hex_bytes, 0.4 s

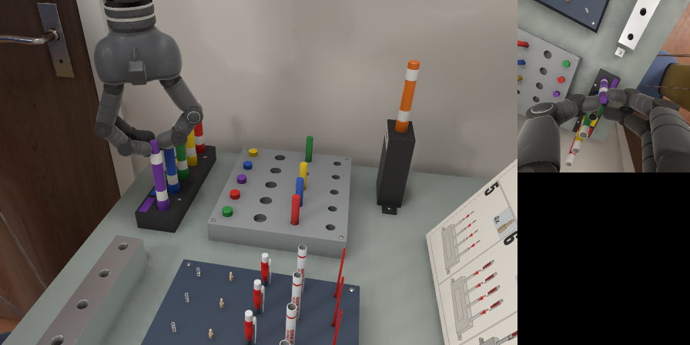R -158 316 553, 2 100 0, -99 2 -17, 3, tips 0 -15 159, 15 13 161, -15 8 158. Camera 418, 0 55 84, 100 1 0

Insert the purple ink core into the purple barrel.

8007FF7FB800800800E4B8007A480480086380480086B807
